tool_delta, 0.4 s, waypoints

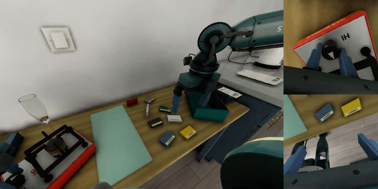R 169 232 269, 0 100 0, 94 0 33, 110. L -407 398 105, 1 100 1, -33 -1 94, 35. Base. Camera 492, 0 57 82, 100 0 0

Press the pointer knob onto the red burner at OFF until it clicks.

L500500521500500500465 B500500500
